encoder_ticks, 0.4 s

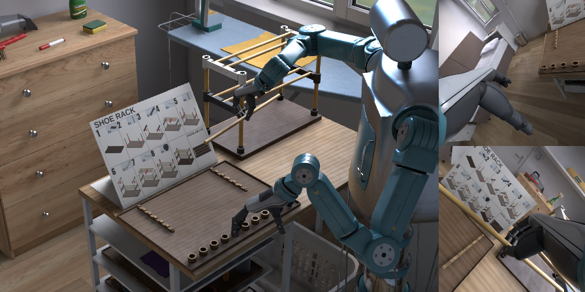R joints 79 58 -81 124 45 -99 100, 461 -291 237, 1 0 -100, 79 -61 0, 7, tips 15 36 124, 23 57 125, 6 58 125. L joints 22 28 3 127 28 -106 15, 444 311 234, 0 0 -100, -100 0 0, 96, tips 15 12 123, 21 -106 124, 4 -106 125. Torso joints 390. Base. Camera 556 1741 1362, -1 -85 -52, -100 1 0
2952,2704,1130,3456,2562,920,3181,7,15,36,124,23,57,125,6,58,125,2300,2364,2084,3499,2372,844,2216,96,15,12,123,21,-106,124,4,-106,125,390,0,0,2048

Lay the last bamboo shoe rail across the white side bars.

3013,2814,1205,3538,2668,903,3086,0,16,51,119,23,50,123,5,51,122,2300,2364,2084,3499,2372,844,2216,96,15,12,123,21,-106,124,4,-106,125,390,0,0,2048
